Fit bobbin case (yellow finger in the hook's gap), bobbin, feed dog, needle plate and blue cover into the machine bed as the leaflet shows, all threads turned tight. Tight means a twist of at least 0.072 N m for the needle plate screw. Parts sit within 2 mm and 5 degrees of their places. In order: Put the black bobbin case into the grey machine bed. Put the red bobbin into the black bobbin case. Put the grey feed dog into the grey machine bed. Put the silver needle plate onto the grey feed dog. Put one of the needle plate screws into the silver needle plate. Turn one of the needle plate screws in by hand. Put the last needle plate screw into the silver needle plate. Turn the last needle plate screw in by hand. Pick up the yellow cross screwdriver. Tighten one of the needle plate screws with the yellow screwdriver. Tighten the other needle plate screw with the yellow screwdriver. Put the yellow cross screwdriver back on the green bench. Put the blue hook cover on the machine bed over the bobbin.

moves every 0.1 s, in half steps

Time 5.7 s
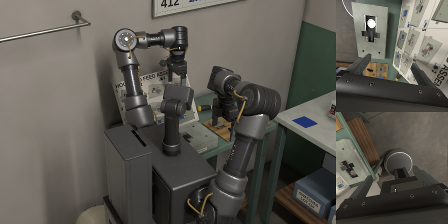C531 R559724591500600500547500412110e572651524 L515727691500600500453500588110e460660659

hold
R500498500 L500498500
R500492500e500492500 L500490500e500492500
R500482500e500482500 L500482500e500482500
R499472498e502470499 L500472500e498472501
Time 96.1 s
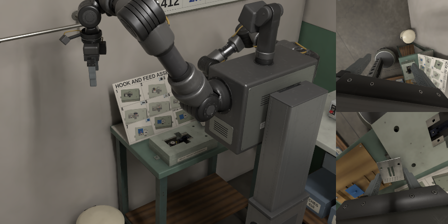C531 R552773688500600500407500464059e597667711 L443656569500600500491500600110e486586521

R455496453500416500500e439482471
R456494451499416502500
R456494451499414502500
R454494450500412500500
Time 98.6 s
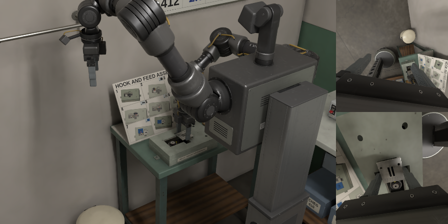C531 R524775660500600500557500418059e565669687 L443656569500600500491500600110e487587521

R500510497
R498508499
R500508500
R500508500
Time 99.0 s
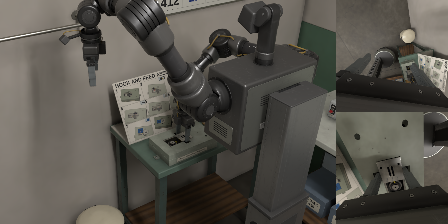C531 R524777659500600500557500418059e565670687 L443656569500600500491500600110e487587521

R500506500
R500504500
hold
hold
R500502500501500498510
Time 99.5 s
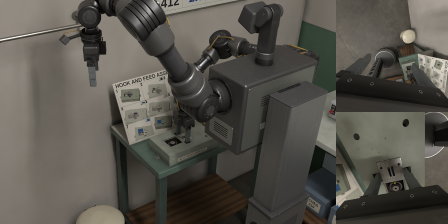C531 R524778659500600500557500418059e565671686 L443656569500600500491500600110e487587521

R500502500501500498507
hold
hold
hold
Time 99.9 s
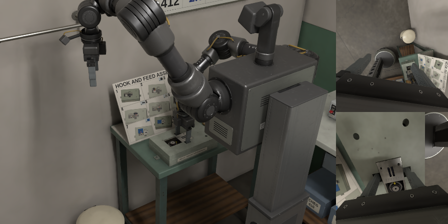C531 R524778659501600500557500418069e564671686 L443656569500600500491500600110e487587521

R502500501
hold
hold
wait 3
R500492500
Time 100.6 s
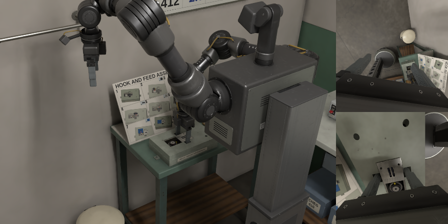C531 R524778659501600500557500418066e564671686 L443656569500600500491500600110e487587521

R500482500
R503466502
R509456504500500500464
R524456517
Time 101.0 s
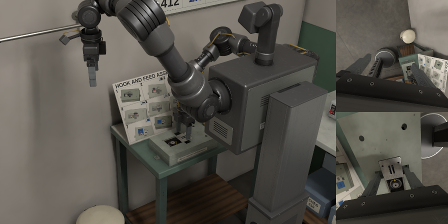C531 R525772660500600500557500418066e565667687 L443656569500600500491500600110e487587521

R543466533
R563482553
R579496564
R589502571
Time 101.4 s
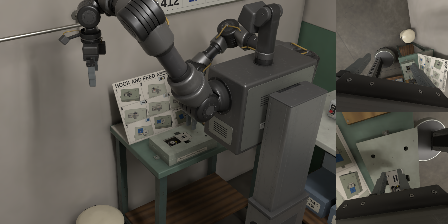C531 R534768667500600500557500418030e576662697 L443656569500600500491500600110e487587521

R592504574
R592506574500500500500
R592506574e609512558
R592506574 Le500498500
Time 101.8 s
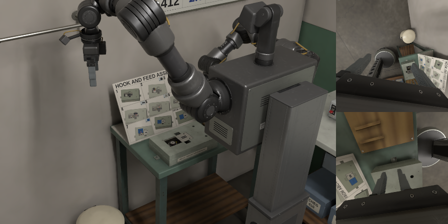C531 R553769682500600500557500418030e596662710 L443656569500600500491500600110e487587521

R592506574e616518544
R593506576e619518536 Le497496498
R592508574
R591504575
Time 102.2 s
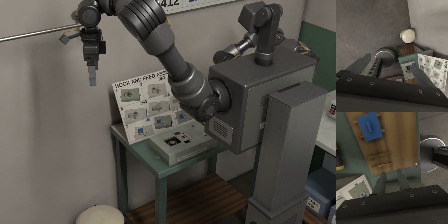C531 R573770699500600500557500418030e620664718 L443656570500600500491500600110e487586521

R594508572e614514513
R592504574e613514507
R594506575e605506501
R590506574e596506493 Le498500499
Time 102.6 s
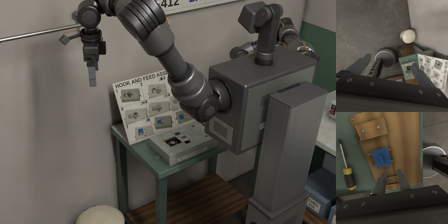C531 R593771714500600500557500418030e642666719 L443656569500600500491500600110e487587521

R588506573e590514488
R584508568
R574510558
R553514543
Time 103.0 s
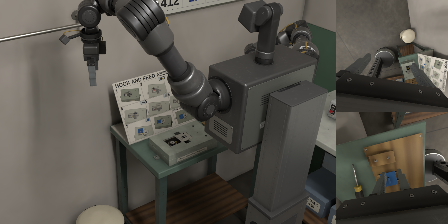C531 R610773728500600500557500418030e658668717 L443656569500600500491500600110e486586521

R533516529
R515514513
R505510503
R500506500
